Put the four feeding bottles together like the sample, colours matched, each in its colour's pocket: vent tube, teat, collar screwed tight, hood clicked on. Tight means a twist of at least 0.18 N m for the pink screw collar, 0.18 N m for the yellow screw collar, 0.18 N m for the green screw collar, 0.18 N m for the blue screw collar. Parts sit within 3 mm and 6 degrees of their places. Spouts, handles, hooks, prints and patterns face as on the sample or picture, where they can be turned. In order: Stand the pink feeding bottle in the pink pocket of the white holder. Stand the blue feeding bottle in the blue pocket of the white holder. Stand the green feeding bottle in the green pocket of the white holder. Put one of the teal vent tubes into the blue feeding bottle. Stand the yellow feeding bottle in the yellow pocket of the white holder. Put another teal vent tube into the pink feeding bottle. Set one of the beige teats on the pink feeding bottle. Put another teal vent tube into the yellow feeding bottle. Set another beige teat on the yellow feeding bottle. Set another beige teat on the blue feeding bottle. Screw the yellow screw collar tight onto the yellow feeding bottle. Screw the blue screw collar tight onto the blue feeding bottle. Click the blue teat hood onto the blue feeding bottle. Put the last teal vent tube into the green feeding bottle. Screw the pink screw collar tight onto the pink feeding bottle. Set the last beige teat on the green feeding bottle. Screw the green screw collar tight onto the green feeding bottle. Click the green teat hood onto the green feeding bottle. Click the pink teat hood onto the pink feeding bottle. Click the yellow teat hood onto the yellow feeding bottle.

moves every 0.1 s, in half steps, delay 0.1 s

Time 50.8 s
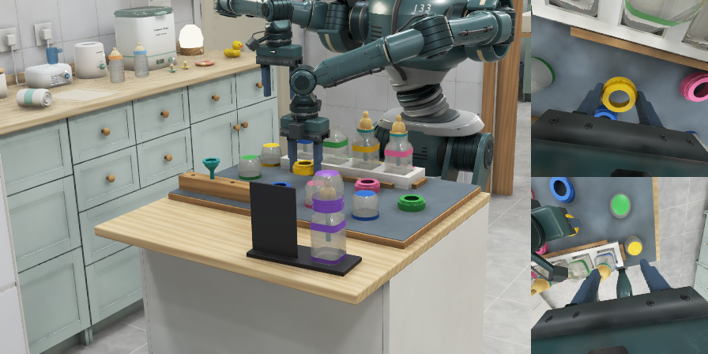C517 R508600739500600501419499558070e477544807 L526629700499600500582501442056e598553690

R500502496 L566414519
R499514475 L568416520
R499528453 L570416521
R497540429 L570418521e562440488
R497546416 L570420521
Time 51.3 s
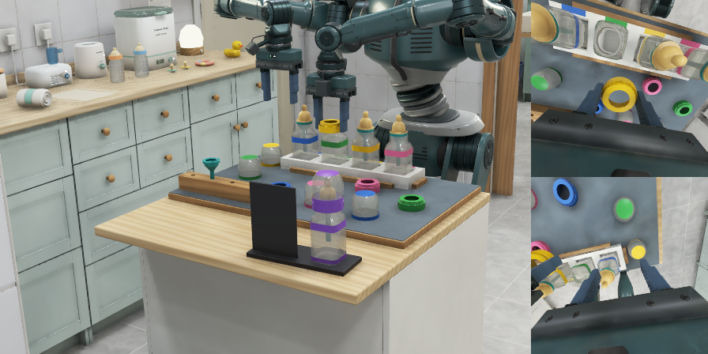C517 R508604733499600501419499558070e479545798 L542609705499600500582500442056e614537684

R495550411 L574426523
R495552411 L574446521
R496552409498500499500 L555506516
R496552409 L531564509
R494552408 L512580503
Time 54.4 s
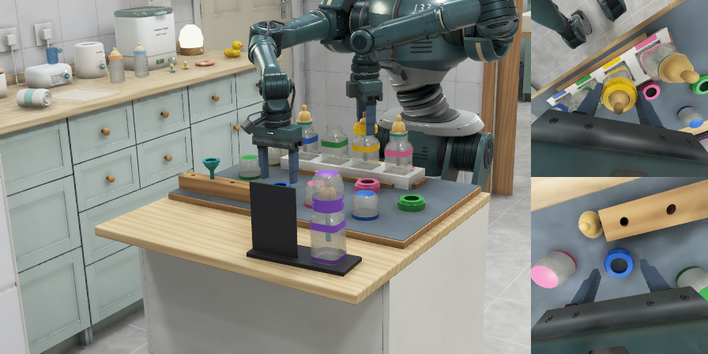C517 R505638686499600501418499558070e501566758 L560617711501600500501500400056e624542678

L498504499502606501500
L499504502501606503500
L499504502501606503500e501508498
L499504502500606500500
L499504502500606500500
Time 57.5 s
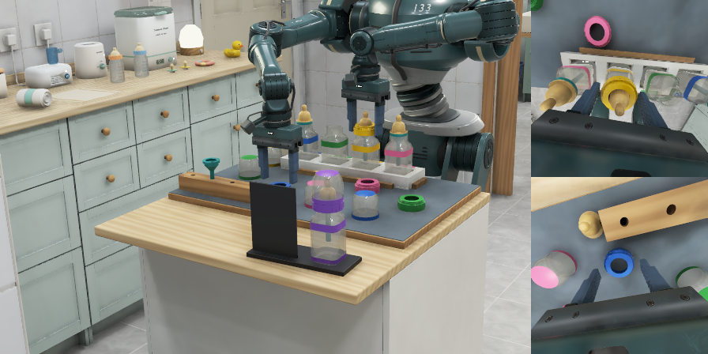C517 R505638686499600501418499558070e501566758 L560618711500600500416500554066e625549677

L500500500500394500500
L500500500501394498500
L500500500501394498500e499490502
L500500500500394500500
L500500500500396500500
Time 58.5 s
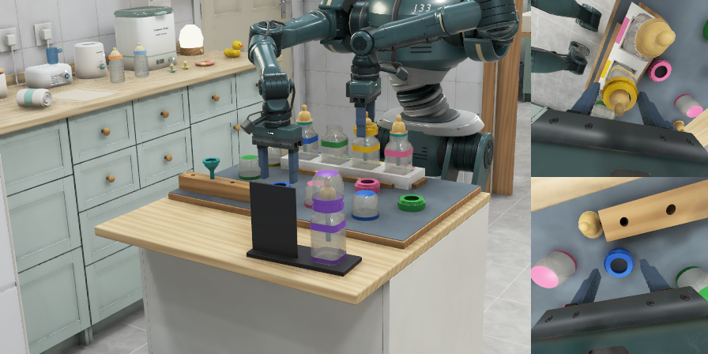C517 R505638686499600501418499558070e501566758 L560618711500600500490500400066e624544678

L500500500500394500500e497482505
L500500500498394499500
L500500500498396499500
L500500500500394500500
L503500499500394500500
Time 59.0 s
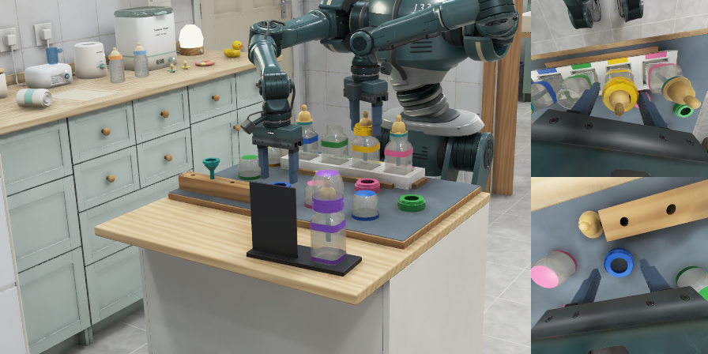C517 R505638686499600501418499558070e501566758 L559618711500600500577500436066e623540679

L500500500500394500500e499482506
L500498500500394500500
L500498500501394498500
L500500500501396498500
L500500500500408500500
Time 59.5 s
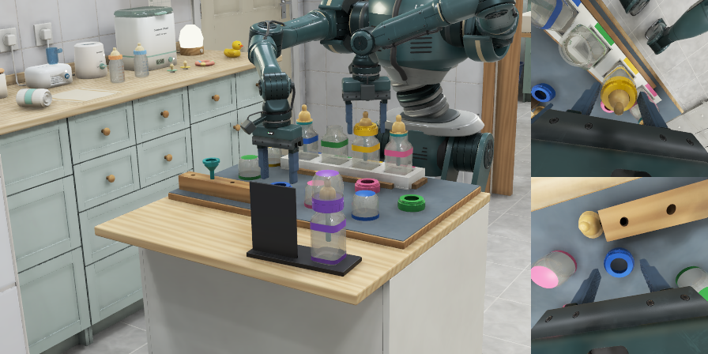C517 R505638686499600501418499558070e501566758 L560618711500600500596500527066e623536681

L500500500500424500500e496482509
L500500500500456500500
L501500498500484500500
hold
L500500500500500500485
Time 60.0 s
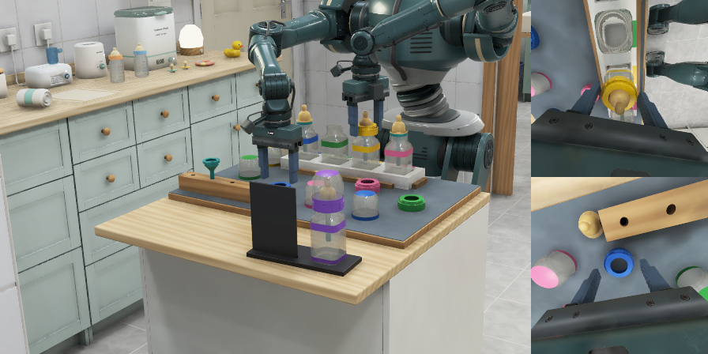C517 R505638686499600501418499558070e501566758 L560618711500600500580500560066e622533682

hold
hold
hold
hold
hold
L500500500500532500500
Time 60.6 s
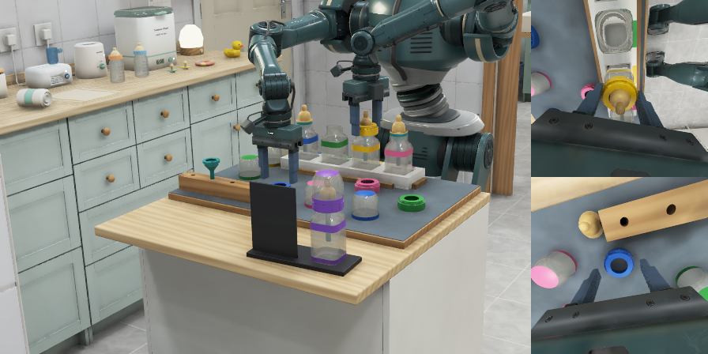C517 R505638686499600501418499558070e501566758 L560618711500600500580500559057e622533682

L500500500500566500500
L500500500500590500500
L500500500500602500500
L499500502500608500500
L499500502502608501500e503514495
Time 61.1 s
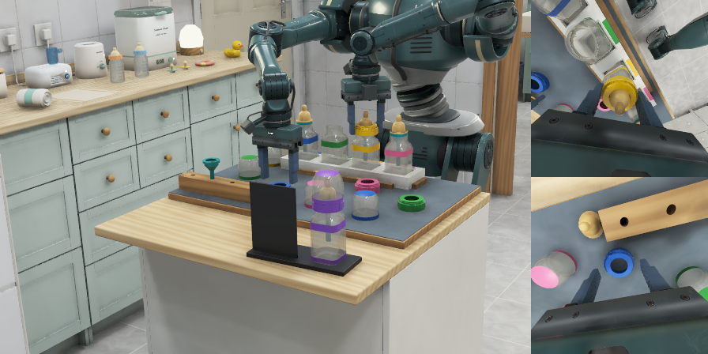C517 R505638686499600501418499558070e501566758 L560618711500600500599499484057e623538680

L500500500502610501500
L500500500502610501500
L499500502502610501500
L499500502502610501500
L499500502501610503500e504510495
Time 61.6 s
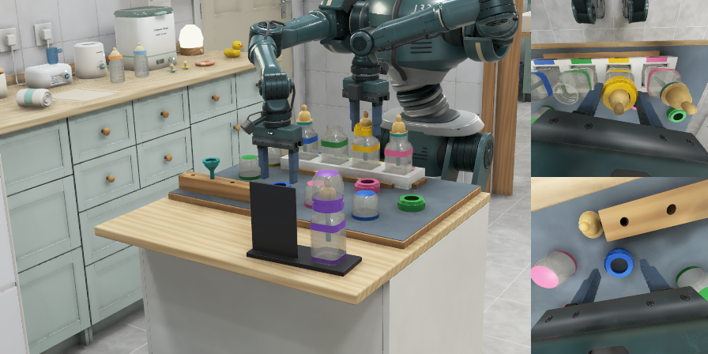C517 R505638686499600501418499558070e501566758 L559618710501600500539500408057e624542679

L501500503501610503500
L500500500500610500500
L500502500500610500500
L500502500502610501500
L502500501502610501500e501510498
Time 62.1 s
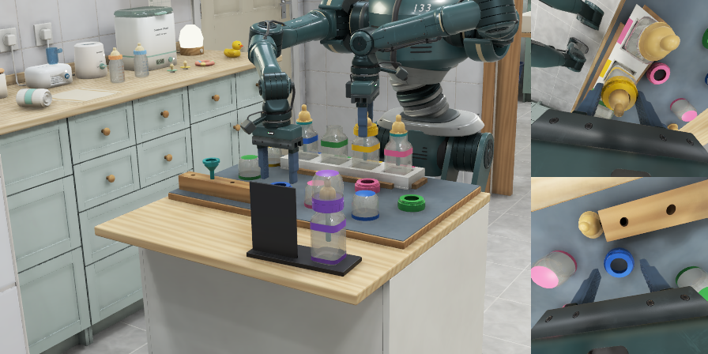C517 R505638686499600501418499558070e501566758 L559618710500600500443500418057e624546678

L500500500500610500500
L499500502500610500500
L500500500501610498500
L500500500500610500500e497506501
L502500501500610500500
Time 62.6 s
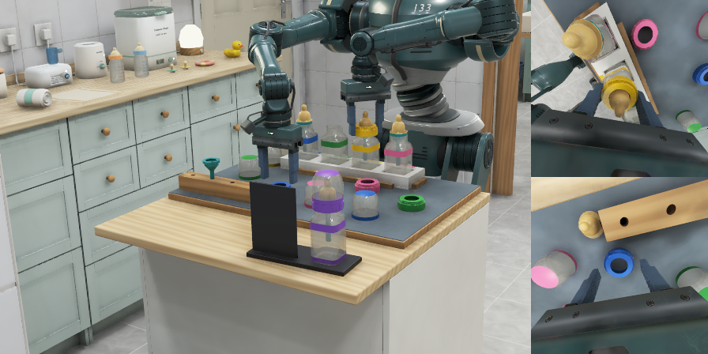C517 R505638686499600501418499558070e501566758 L559618711500600500400500505057e625548677

L502500501500610500500
L500500500500610500500
L500502500500608500500e501506498
L500500500500602500500
L500500500500590500500
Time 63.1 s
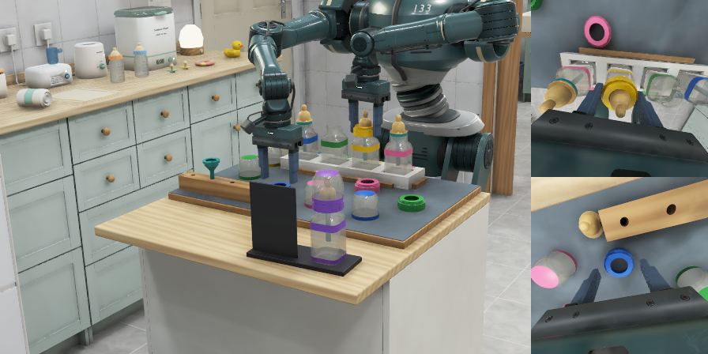C517 R505638686499600501418499558070e501566758 L559619711500600500442500581057e625550677

L500500500500568500500
L500500500500546500500
L500500500500530500500
L500500500500522500500
L500500500500518500500
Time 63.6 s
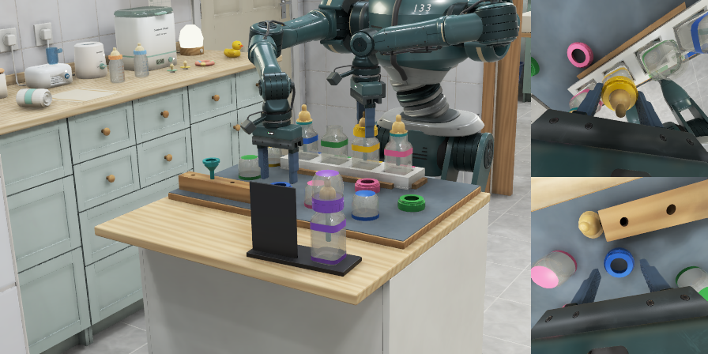C517 R505638686499600501418499558070e501566758 L560619711500600500487500599057e625552676

L500500500500518500500
L500500500500520500500
L500500500500520500500
L500500500500498500500
hold
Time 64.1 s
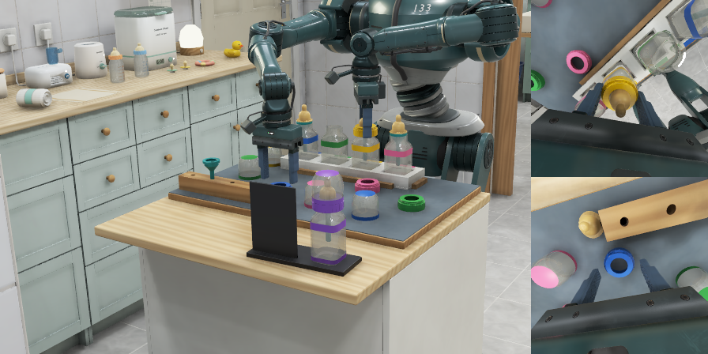C517 R505638686499600501418499558070e501566758 L560619711500600500502500600057e625552676

hold
hold
hold
R501516498 L500500500500500500511
R501530498498502499500
R501534498
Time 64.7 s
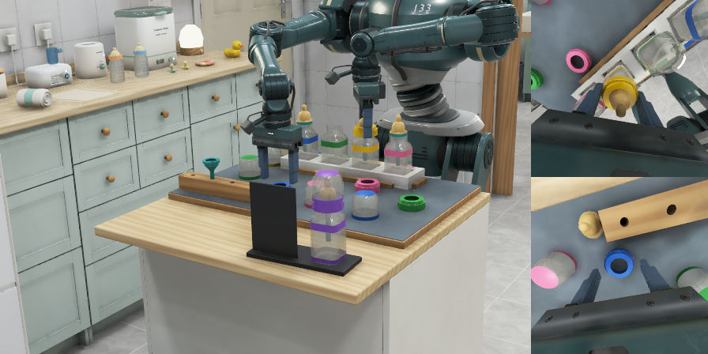C517 R505641686500600500419499558070e501568758 L560619711500600501498499600067e625552676

R500528500 L500494500
R500520500 L500472500
R500512500500500500482 L501446498500498500500
L500422496500488500500
L498416486499478502503
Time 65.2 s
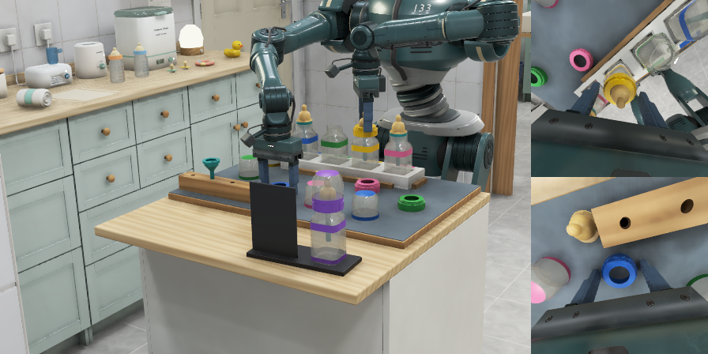C517 R505645686500600500419500559064e502571758 L560611710500600501496499600067e626547677

L494440457499470502500
L490474429499466502500
L488506412500464504500e523506494
R500496500 L487528409500466504500e519512494
R501472503 L487534407498466504500
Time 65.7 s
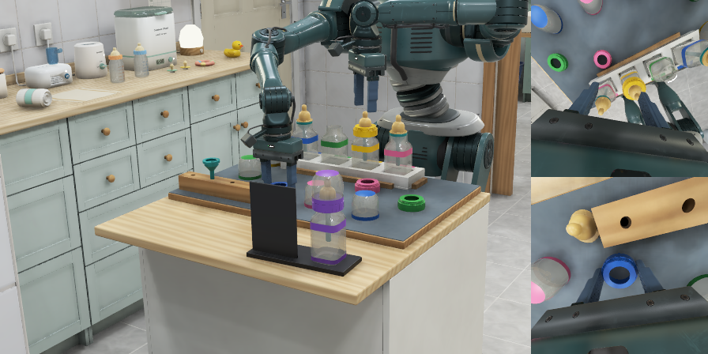C517 R505645686500600500419500559057e502570758 L557602695497600500467499595070e632545676

R504444511 L489534408496464503500
R510426529 L489534408496464503500
R516422550 L488536410498466504500
R520424568 L487536409498466504500
R525430577 L488534410496464503500
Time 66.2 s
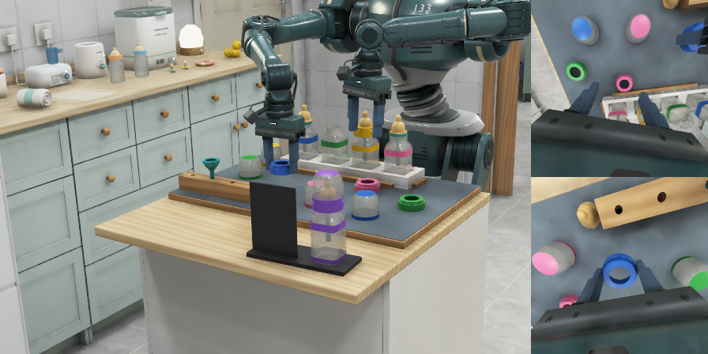C517 R508627695499600499419500559057e492559767 L555612668495600497437499577070e632551675

R526436579 L488532410496464503500
R526436579 L488534410496466503500
R526436579503498499500 L489542412496466503500
R528436580e476460557 L489548423495466502500
R527436582e480460559 L491550449497474501500
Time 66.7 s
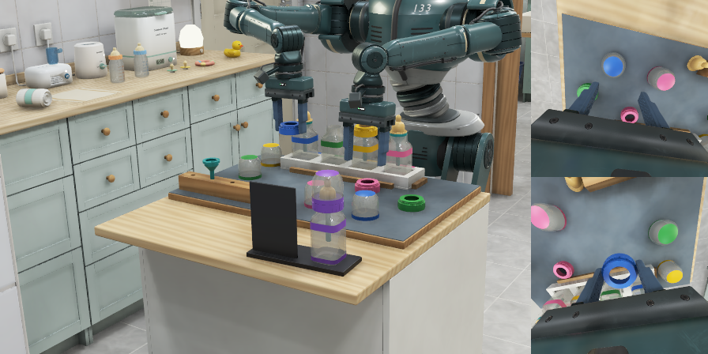C517 R515610716500600499419500558057e483549783 L552623644495600493415500553070e624559676

R527436582e483466558 L496544476497486501500
R527440582e485472557 L498528495497494501500
R526454579e489476555 L498508499
R520508559
R512560535
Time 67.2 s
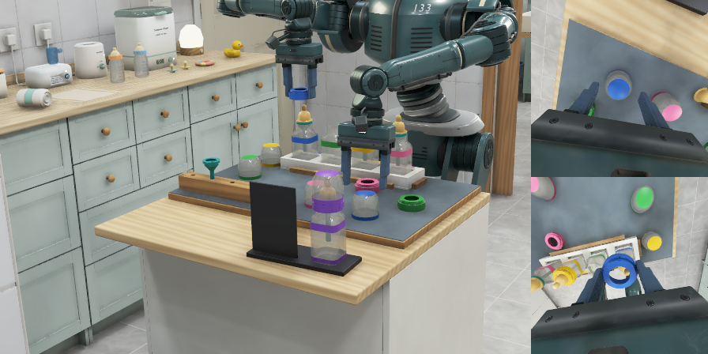C517 R522598735500600499419500558057e480543797 L552629641496600491412500547070e621562677

R504574515
R500556504
R500530500
hold
hold
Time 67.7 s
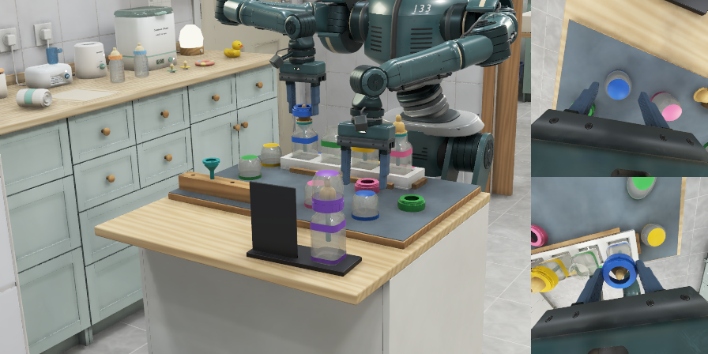C517 R523611738500600500419500558057e478548797 L552629641496599491412500547070e621562677

hold
R502506501
R502512501
R499518502
R499520502
R500520500
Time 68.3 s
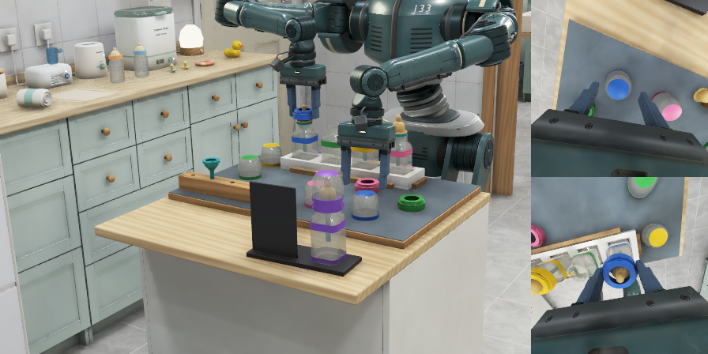C517 R523614738500600500419500558057e478550797 L552629641496599491412500547070e621562677

R500516500
R500512500
R500508500500506500500
R500506500500530500500
R500504500500558500500e500494500
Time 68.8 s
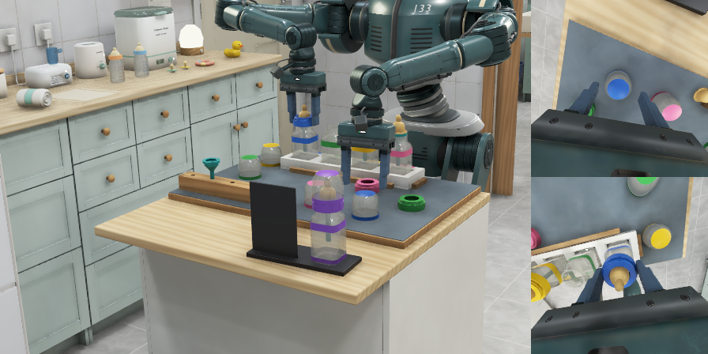C517 R523617738500600500424500565057e478551797 L552629641496599491412500547070e621562677

R500504500500582500500
R500504500501598498500
R500504500501604498500 L500502500
R500504500501604498500e504494497
R500504500501604498500
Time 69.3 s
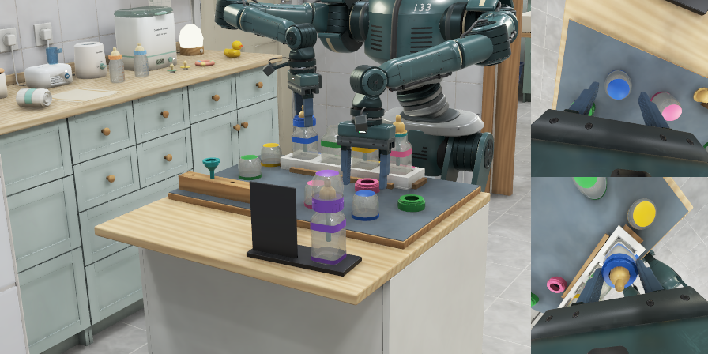C517 R523618738500600500499500600057e478550797 L552629641496599491412500547070e621562677

R501504498501604498500
R501504498501604498500
R500504500501604498500e500494500
R500504500499606497500
R500504500501606498500
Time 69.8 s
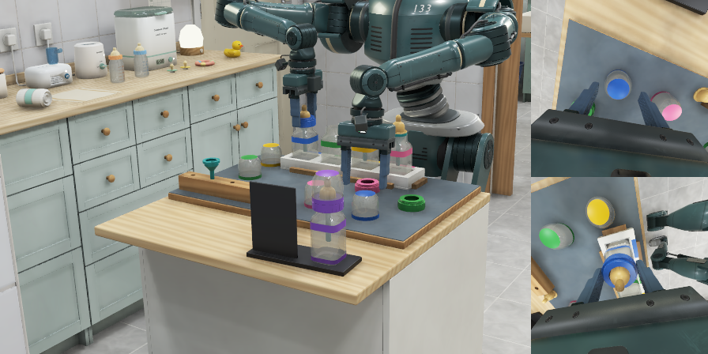C517 R523618738500600500575500566057e478549797 L552629641496599491412500547070e621562677

R500504500501604498500
R500504500501604498500e504492497
R500504500501606498500
R501504498501606498500
R501504498499604497500
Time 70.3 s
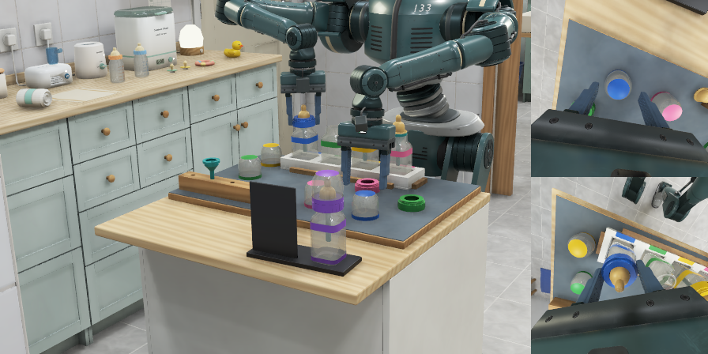C517 R523618738499600501595501468057e479547796 L552629641496599491412500547070e621562677

R501504498499604497500
R500504500499604497500e501494503
R501504498499604497500
R501504498499604497500
R501504498499606497500
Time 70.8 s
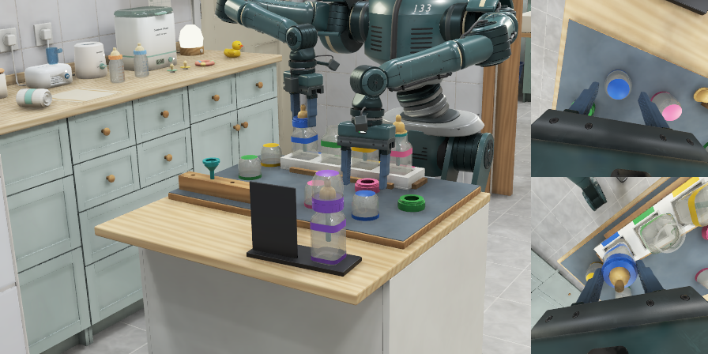C517 R523618738499600501539501408057e479546796 L552629641496599491412500547070e621562677

R501504498499606497500
R501504498498602499500e503490499
R501504498498592499500
R501504498498576499510
R499504497498546499509
